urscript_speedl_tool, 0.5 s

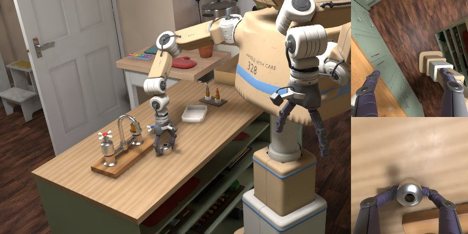R -145 996 1653, 0 100 0, -75 0 -66, 46, tips 0 -31 146, 0 31 146. L 240 532 874, -2 100 -1, -49 0 87, 126, tips 0 75 146, 0 -74 147. Base. Camera 1015, -5 45 89, 99 10 0

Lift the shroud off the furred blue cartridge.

speedl(in_tool([-0.001, 0.000, 0.000, 0.00, 0.00, 0.00]), a=5) # right
rq_move(142) # right
set_thumb([0.000, -0.041, 0.006]) # right
set_index([0.000, 0.052, 0.010]) # right
speedl(in_tool([0.000, 0.001, 0.000, 0.00, 0.00, 0.00]), a=5) # left
rq_move(0) # left
set_thumb([0.000, 0.000, 0.000]) # left
set_index([0.000, 0.000, 0.000]) # left
set_base([0.000, 0.000, 0.000])
